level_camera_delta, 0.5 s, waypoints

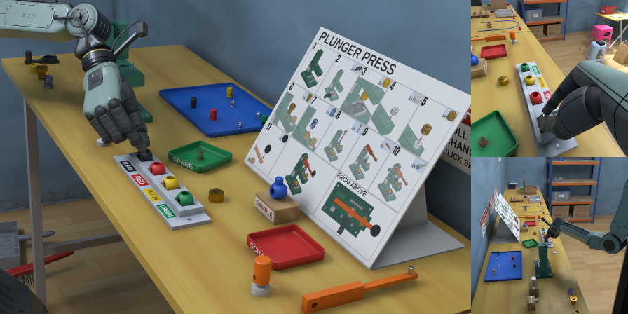R -148 570 1336, 55 83 -11, -19 0 -98, 0, tips 20 42 149, 22 67 151, 8 53 82, -14 50 72. Camera 623, 2 40 91, 100 -6 0

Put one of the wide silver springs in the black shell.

R505501498504500522500t501505499i501495498m500500500r500499501
